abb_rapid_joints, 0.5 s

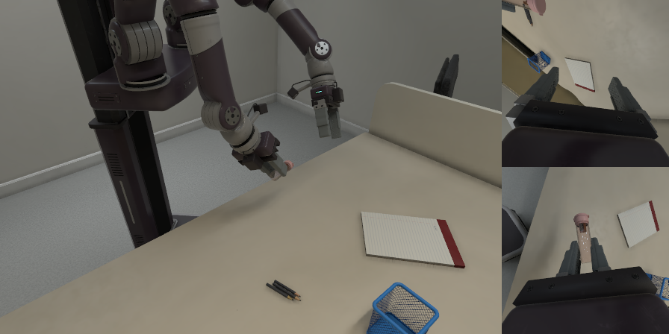R joints 40 26 47 95 88 34 -21, 420 -328 152, 49 33 -81, 87 -30 40, 23. L joints -28 53 29 49 52 31 -34, 558 -184 182, 19 -56 -80, 41 79 -46, 94. Torso joints 758. Camera 450 -977 604, -12 82 -56, 99 12 -3
T_ROB_R: MoveAbsJ [40.3,25.6,46.7,94.6,87.6,34.5,-20.9], vmax, fine, tool0;
T_ROB_R: g_MoveTo 23.2;
T_ROB_L: MoveAbsJ [-28.4,52.9,28.9,49.5,52.1,30.9,-34.4], vmax, fine, tool0;
T_ROB_L: g_MoveTo 94.0;
Set_torso [757.9];

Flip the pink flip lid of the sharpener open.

T_ROB_R: MoveAbsJ [35.2,21.3,55.1,100.6,123.1,45.3,-31.6], vmax, fine, tool0;
T_ROB_R: g_MoveTo 0.3;
T_ROB_L: MoveAbsJ [-34.9,59.5,25.4,46.6,50.1,25.8,-36.9], vmax, fine, tool0;
Set_torso [753.5];
